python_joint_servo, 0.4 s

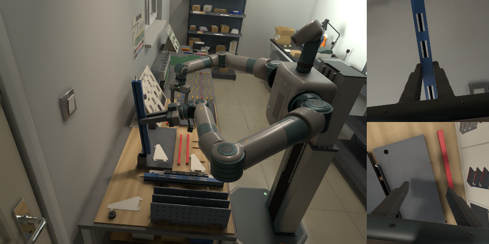R joints 76 58 -83 100 -98 87 -24, 596 -386 89, 0 0 -100, 91 -41 0, 84. L joints 82 37 -89 122 9 -84 88, 743 136 295, 96 -2 -29, 2 100 -1, 24. Torso joints 653. Base. Camera 587 1045 861, -2 -85 -53, -100 -2 7
right.servo_j([1.332, 1.013, -1.441, 1.750, -1.715, 1.516, -0.412])
right.gripper.move(0.084)
left.servo_j([1.423, 0.652, -1.550, 2.128, 0.158, -1.460, 1.543])
left.gripper.move(0.024)
torso.move(0.653)
base.move(0.000, 0.000, 0.000)

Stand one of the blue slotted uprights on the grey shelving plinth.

right.servo_j([1.333, 1.014, -1.440, 1.751, -1.715, 1.516, -0.411])
left.servo_j([1.371, 0.634, -1.589, 2.098, -0.035, -1.441, 1.589])
left.gripper.move(0.000)
